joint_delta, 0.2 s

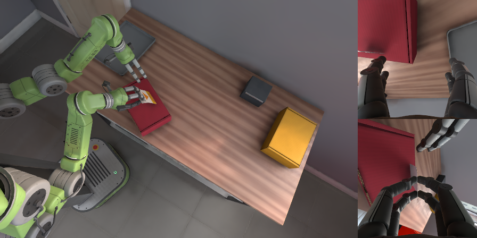R joints -30 -38 79 87 3 -103 62, 531 -80 164, 76 -12 -64, 63 -10 77, 0, tips 18 -6 144, 18 6 145, -18 6 146, -18 -6 145. L joints -10 16 63 43 66 -142 -29, 612 63 135, 17 -21 -96, 17 97 -18, 126, tips 18 74 146, 18 -74 147, -18 -74 146, -18 74 146. Torso joints 658. Base. Camera 384 -423 947, 25 18 -95, 74 -67 7

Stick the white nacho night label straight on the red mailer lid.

R486472478521479524513500t500507497i500487494m500482490r500510496 L497498501502499501502500t500500500i500500500m500500500r500500500 B500500500
